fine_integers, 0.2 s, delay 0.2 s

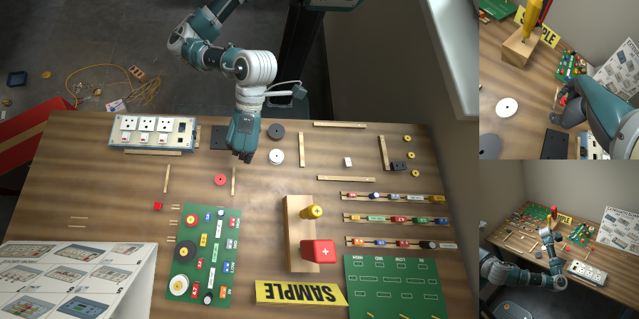R 546 -209 107, 0 0 -100, 99 -14 0, 22, tips 15 21 124, 15 72 125, 7 43 74, -10 40 66, -22 39 59. Base. Camera 766 -224 667, -33 -1 -95, -6 100 1
54650,-20947,10718,23703,20612,52,2187,1493,2099,12447,1537,7239,12542,659,4334,7394,-991,4030,6644,-2154,3927,5938,0,0,0

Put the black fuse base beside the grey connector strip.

54857,-9327,9897,22456,21995,35,2185,1508,2092,12445,1534,7245,12539,651,4334,7381,-995,4000,6627,-2138,3861,5891,1,1,1
